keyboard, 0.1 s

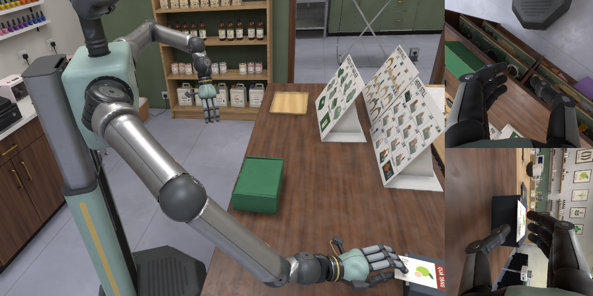R 366 740 562, 97 22 10, 22 -98 2, 29, tips 0 -24 145, 23 22 146, 0 23 146, -23 23 146. L -104 665 1318, 8 90 -42, -20 43 88, 40, tips 0 30 145, 23 -28 147, 0 -28 147, -23 -28 147. Base. Camera 819, -4 53 85, 100 8 0

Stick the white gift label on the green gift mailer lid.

R> x9 index 0 -1 0 L> x1
